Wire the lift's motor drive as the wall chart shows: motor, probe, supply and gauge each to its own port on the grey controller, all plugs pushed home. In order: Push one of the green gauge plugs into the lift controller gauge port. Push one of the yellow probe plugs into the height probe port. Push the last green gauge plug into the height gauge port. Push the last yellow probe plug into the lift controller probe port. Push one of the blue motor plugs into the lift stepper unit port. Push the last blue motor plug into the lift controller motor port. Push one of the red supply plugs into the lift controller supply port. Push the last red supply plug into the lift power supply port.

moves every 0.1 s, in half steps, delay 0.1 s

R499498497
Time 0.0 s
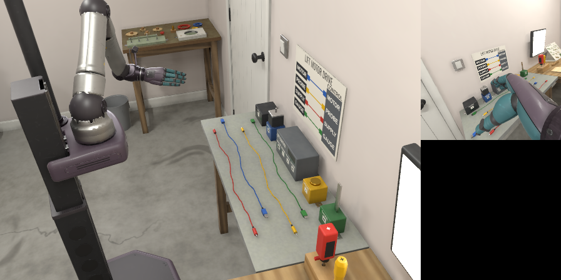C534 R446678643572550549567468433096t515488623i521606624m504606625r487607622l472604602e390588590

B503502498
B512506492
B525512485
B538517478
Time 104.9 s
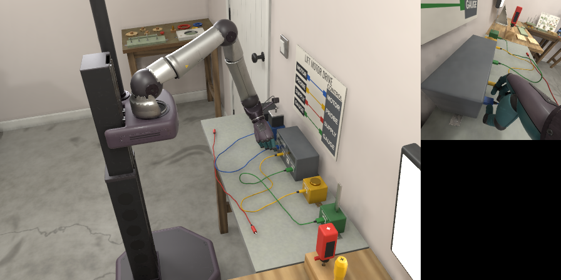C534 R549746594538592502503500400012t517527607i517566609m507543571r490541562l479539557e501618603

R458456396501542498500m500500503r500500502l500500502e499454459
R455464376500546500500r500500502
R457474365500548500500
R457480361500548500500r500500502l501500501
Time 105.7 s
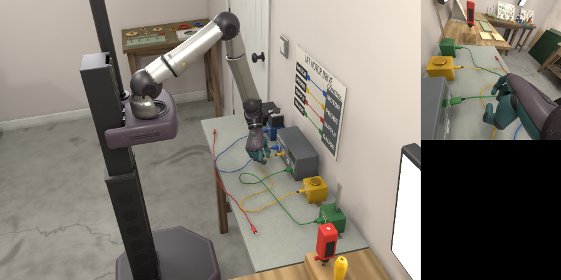C534 R536739554536592483456500410012t517528607i517566608m507543574r490541565l479539559e503608585

R461504358501544498500e520506429
R461508358500544500500
R461510358498544499500
R463514357498544499500
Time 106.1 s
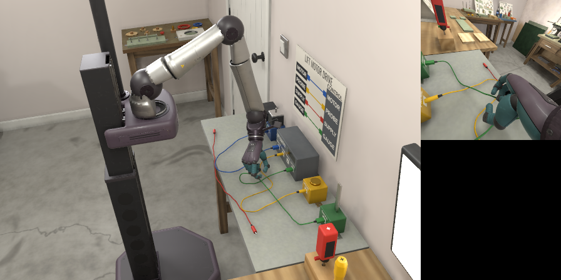C534 R531739535532592476438501421012t517528607i517566608m507543574r490540566l479539559e506608576

R462520359498544499500
R462524359498546499500
R461532361498546499500
R464536365498546499500e511550399
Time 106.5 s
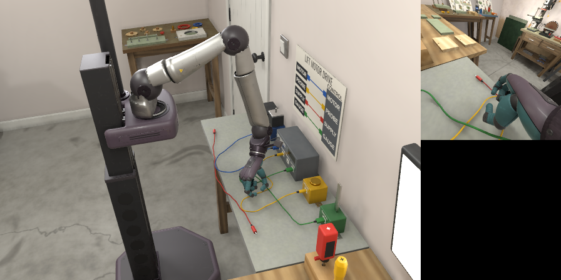C534 R524743509524591467419500441012t517528607i517566608m507543574r490540566l479539559e509614558

R466544373498546499500e508560400
R469550385498546499500e505564407
R474550413500540500500e503564422
R481546442500530500500e503556445
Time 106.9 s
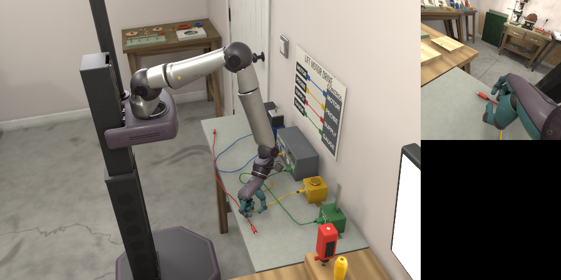C534 R519751490516591461407500463012t517528607i517566608m507543574r490540566l479539559e510623543

R488532471500518500500
hold
hold
hold
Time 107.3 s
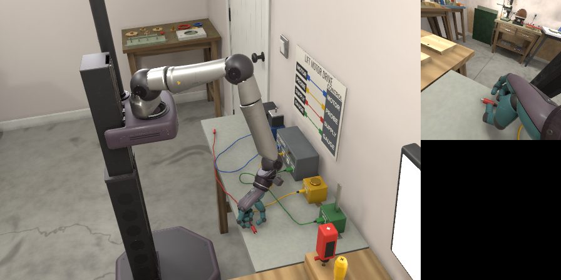C534 R517755487513591460405500470012t517528607i517566608m507543574r490540566l479539559e510628539

hold
R498498499
hold
R498502499
R499510502498502499500
R499520502
R501524503
